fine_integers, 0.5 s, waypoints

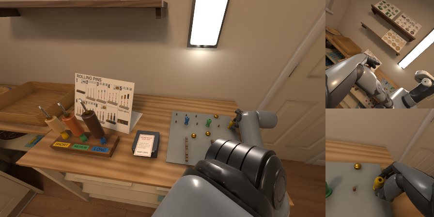R 96 -696 32, 34 8 -94, 4 -100 -7, 3, tips 16 34 122, 25 62 124, 6 44 68, -13 40 60. L 169 294 547, -27 -93 -24, -96 28 -1, 96, tips 17 13 122, 29 -106 123, 6 -107 125, -18 -107 121. Base. Head -49 40. Camera 106 -65 568, 50 -58 -64, -76 -65 0
9640,-69594,3180,-30217,-434,-5270,311,1613,3350,12234,2491,6243,12437,560,4380,6808,-1326,4034,5996,16903,29408,54672,11450,-15327,9031,9600,1687,1270,12194,2906,-10601,12348,560,-10693,12458,-1799,-10701,12100,0,0,0,-8619,6962

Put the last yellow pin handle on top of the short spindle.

9703,-69539,5739,-30221,-442,-5271,0,1772,4109,12029,2393,5062,12029,560,4483,6413,-1331,4165,5675,16884,29471,54657,11446,-15324,9035,9600,1684,1264,12196,2906,-10598,12349,560,-10690,12459,-1799,-10702,12099,0,-9,-2,-8635,6954
